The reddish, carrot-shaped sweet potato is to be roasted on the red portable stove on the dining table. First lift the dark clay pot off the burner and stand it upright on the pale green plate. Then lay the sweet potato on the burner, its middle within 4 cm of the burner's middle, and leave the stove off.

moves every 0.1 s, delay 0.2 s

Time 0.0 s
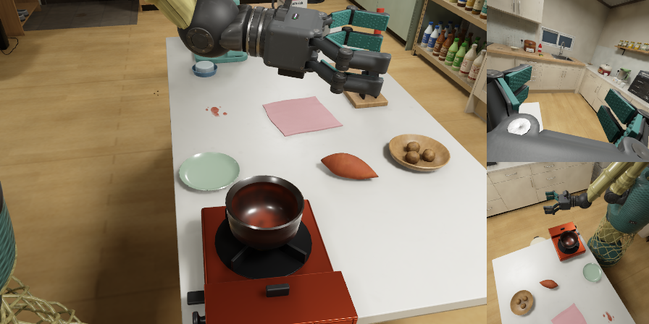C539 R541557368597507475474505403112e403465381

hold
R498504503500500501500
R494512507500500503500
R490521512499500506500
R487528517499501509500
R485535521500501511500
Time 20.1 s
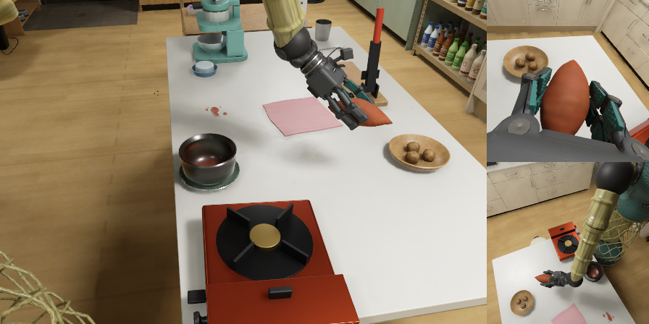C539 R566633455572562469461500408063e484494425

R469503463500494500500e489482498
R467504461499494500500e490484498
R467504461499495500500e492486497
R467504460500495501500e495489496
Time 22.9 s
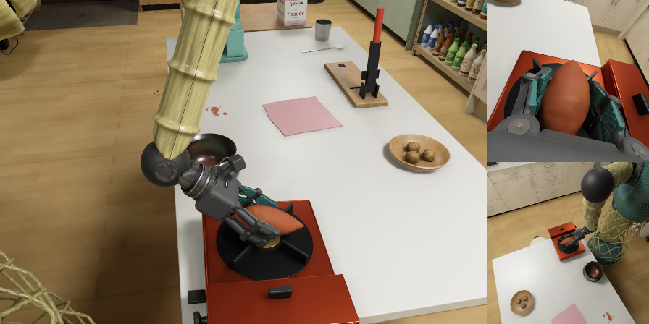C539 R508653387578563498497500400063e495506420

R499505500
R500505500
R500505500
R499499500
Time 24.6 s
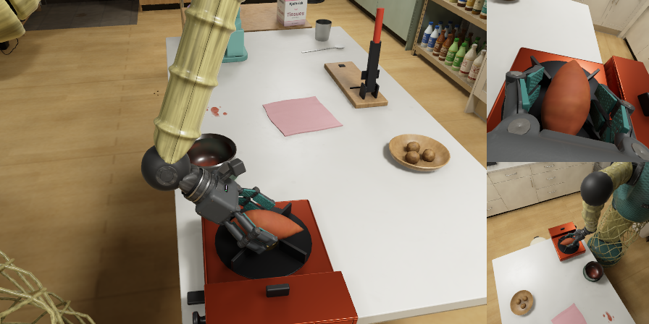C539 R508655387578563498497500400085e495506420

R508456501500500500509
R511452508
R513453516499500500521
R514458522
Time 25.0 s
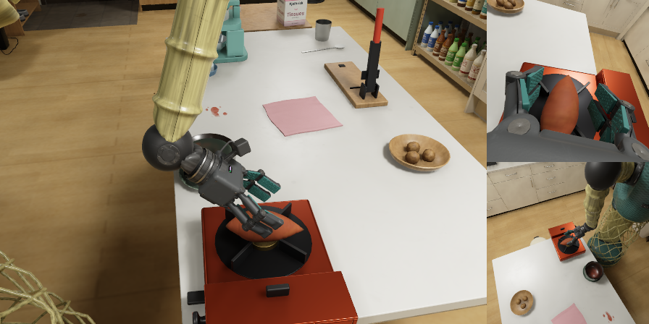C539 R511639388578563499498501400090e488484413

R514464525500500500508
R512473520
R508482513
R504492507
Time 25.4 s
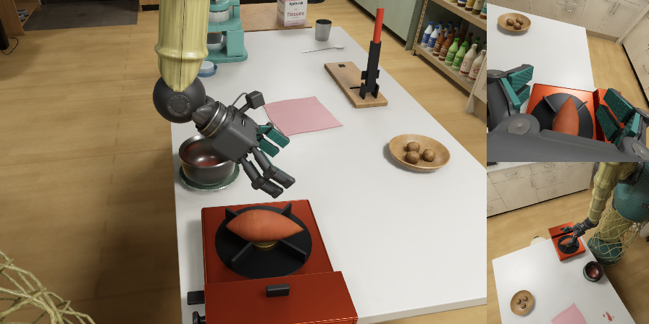C539 R517621397577563499498500400112e474464408

hold
hold
hold
hold
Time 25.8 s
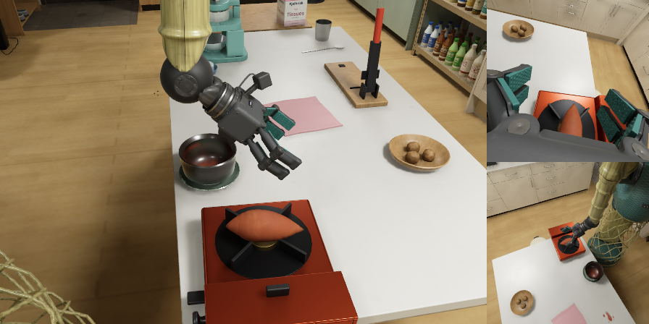C539 R518618400577563498498500400112e472462408

hold
hold
hold
hold
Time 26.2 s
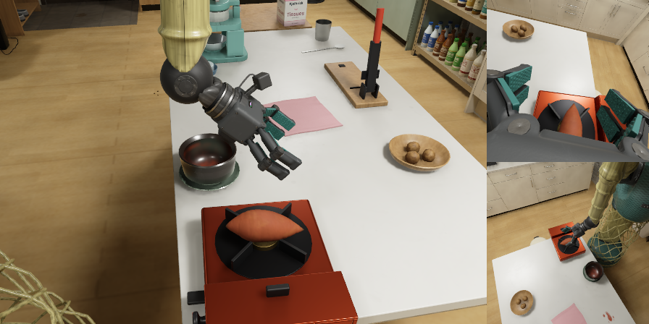C539 R518618400577563498498500400112e472462408

hold
hold
hold
hold
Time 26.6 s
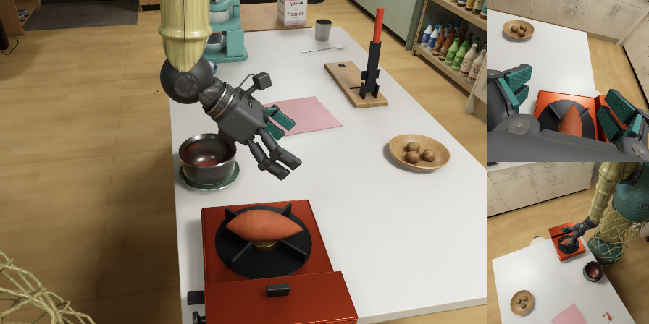C539 R518618399577563498498500400112e472462408

done
